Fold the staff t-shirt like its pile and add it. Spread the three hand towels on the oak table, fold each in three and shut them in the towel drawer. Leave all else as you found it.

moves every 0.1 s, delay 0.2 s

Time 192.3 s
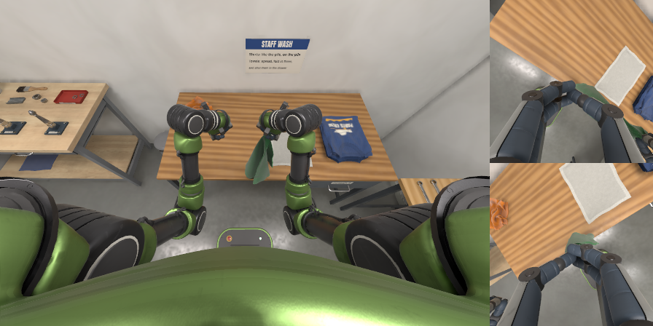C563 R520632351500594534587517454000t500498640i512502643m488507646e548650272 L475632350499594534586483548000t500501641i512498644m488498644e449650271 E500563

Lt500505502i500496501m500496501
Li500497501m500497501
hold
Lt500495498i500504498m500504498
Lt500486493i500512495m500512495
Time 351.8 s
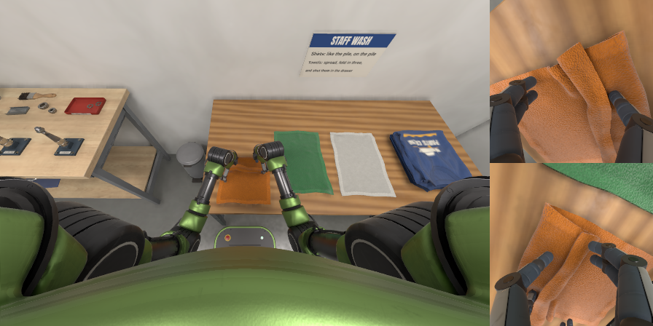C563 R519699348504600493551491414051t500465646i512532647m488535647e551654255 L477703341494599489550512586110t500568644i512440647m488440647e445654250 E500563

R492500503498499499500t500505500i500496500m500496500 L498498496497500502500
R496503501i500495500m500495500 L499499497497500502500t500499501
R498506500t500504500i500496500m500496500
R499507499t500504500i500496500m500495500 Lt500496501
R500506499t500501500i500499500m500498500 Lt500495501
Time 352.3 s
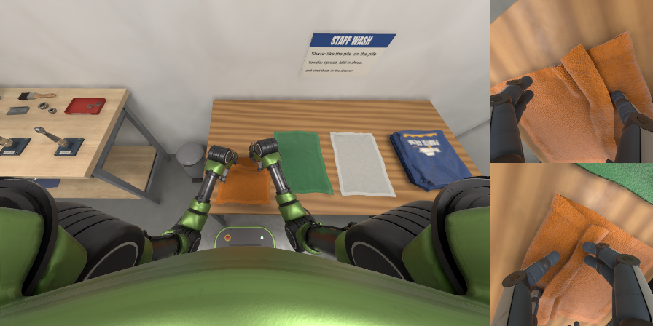C563 R515699350506599490552488415034t500474646i512524646m488526646e549653260 L476702340492599486549516585120t500571645i512434647m488434647e446654251 E500563

R500505499t500510497i500493498m500493498 Lt500495501
Rt500501500i500499500m500498500 Lt500495501
Rt500506498i500495499m500495499
Rt500497501i500502501m500501501
Rt500497501
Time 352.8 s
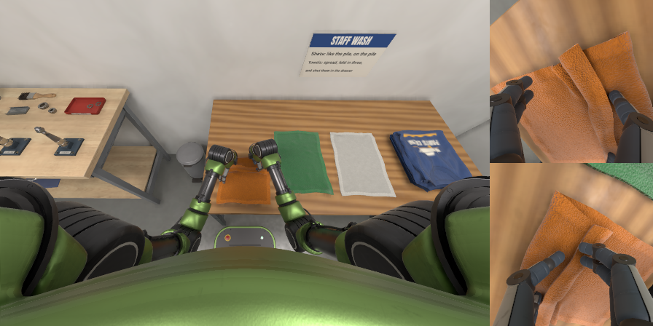C563 R514701350506599490552488415022t500481644i512519646m488520646e549653260 L476702340491599486549517585116t500567646i512434647m488434647e446654251 E500563

Lt500497501
hold
Lt500497500
R500498499 L500499499i500501500m500501500
R500497499 L500498500498500501500t500490502i500507502m500507502
R500494499 L501497502t500496500i500504500m500504500
R500492499 L501497503498500501500i500503499m500503499
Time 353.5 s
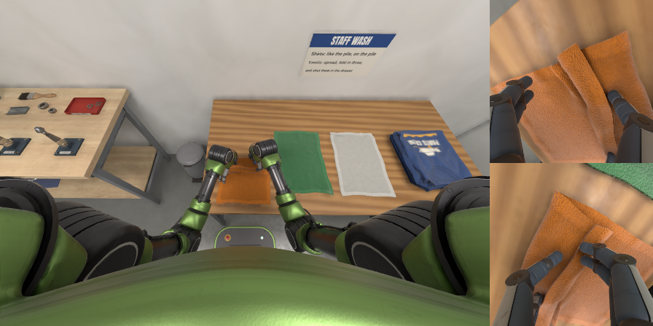C563 R514701350506599490552488415026t500478645i512521646m488521646e549653259 L476702340491599485549517585113t500565645i512435647m488435647e446654251 E500563

R500492499t500499500i500501500m500501500 L501497502498500501500t500498499i500501499m500501499
R500493499499500500500 L501498502i500503499m500503499
R500495499498500499500t500497500i500503500m500503500 L501499501499500501500t500496500i500504500m500504500
R499497500497499498500 L500500499499500501500i500504500m500505500
R499499500497499498500t500496500i500504500m500504500 L499500498t500495500i500505500m500505500
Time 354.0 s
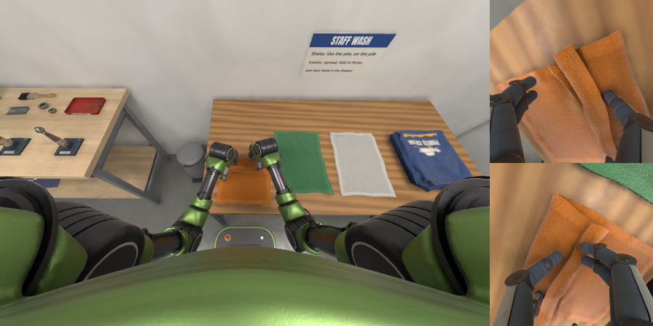C563 R515699349507599489552488416027t500477645i512522646m488522646e549653260 L477701341490598483549520585101t500559646i512441647m488441647e447653254 E500563

R499500499497499498500 L498500496499500500500i500505500m500505500
R499500498496499498500t500496500i500504500m500504500 L497500496499500500500t500495500i500505500m500505500
R498500498496499498500 L497500496t500499500i500501500m500501500
R498500498496499497500t500496500i500504500m500504500 L497500496499500501500t500491500i500506500m500506500
R498500498496500497500 L497500497t500496500i500503500m500503500
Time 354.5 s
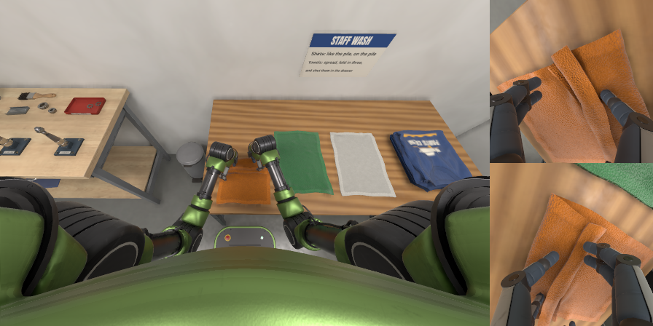C563 R514698349510598485553482417038t500472645i512527647m488527647e548652262 L476701340489598481549522585088t500553645i512448647m488448647e447653254 E500563

R497500498496500497500t500496500i500504500m500504500 L497500497t500495500i500505500m500505500
R497500498496500498500 L496500497t500496500i500505500m500505500
R497500498497499498500t500496500i500504500m500504500 L496500497499500500500t500495500i500505500m500505500
R497500497497499498500 L495500497t500495500i500505500m500505500
R497501496497499498500t500496500i500504500m500504500 L495500497t500495500i500505500m500505500
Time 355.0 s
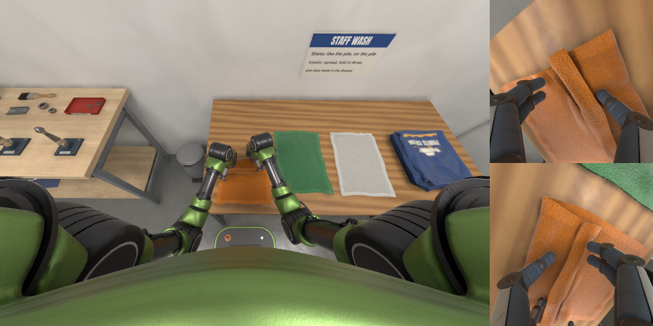C563 R513699349513597479552475418047t500467645i512531647m488531647e546652266 L475701339489597480549523584076t500547645i512454647m488454647e446654253 E500563

R496501497496499498500 L495500497t500495500i500505500m500505500
R497501497497499498500t500497500i500504500m500504500 L495500497500500501500t500495500i500505500m500505500
R497501498497500498500 L495500498t500495500i500505500m500505500
R498501497498500498500t500498500 L495500498t500495500i500505500m500505500
R498500498498500499500 L496500498t500495500i500505500m500505500
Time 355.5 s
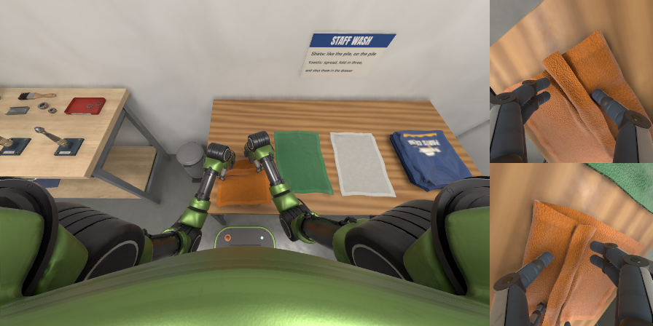C563 R512699348517595475553470421057t500462645i512536647m488536647e545651268 L473701338488597480549524584062t500540645i512461647m488461647e446654252 E500563

R498500498i500501500 L496499497t500495500i500505500m500505500
L496499497501500499500t500495500i500505500m500505500
L495499497502500498500t500490498i500508499m500508499
L495499498503500498500t500480494i500516496m500515496
L496499498504500498500t500473490i500521494m500521494
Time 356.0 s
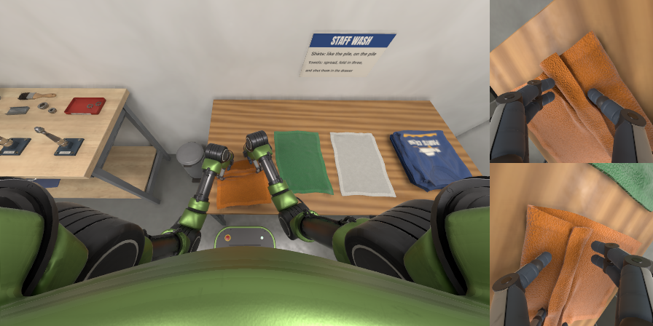C563 R511700347518595473552467421059t500461645i512538647m488537646e544651269 L471701337489597480549523584047t500533645i512468647m488468647e446654251 E500563

L498498499t500478492i500518495m500518495
L500499500503500499500t500486496i500514497m500514497
L501499501502500499500t500496501i500507500m500507500
L501500501502500499500t500500503i500502501m500503501
L501499501502500499500t500503503i500499502m500501501
